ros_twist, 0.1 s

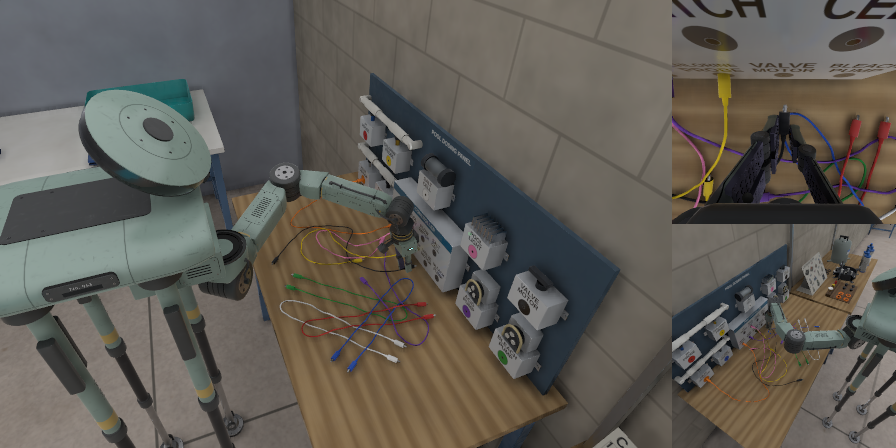R 795 26 70, 20 0 -98, 0 -100 0, 13. Base. Camera 215 -833 1072, 28 72 -63, 93 -36 0

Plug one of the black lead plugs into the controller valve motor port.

twist: {linear: {x: 0.000, y: 0.000, z: 0.000}, angular: {x: 0.00, y: 0.00, z: 0.00}}
gripper: {position: 0.000}
cmd_vel: {linear: {x: 0.000, y: 0.000}, angular: {z: 0.00}}
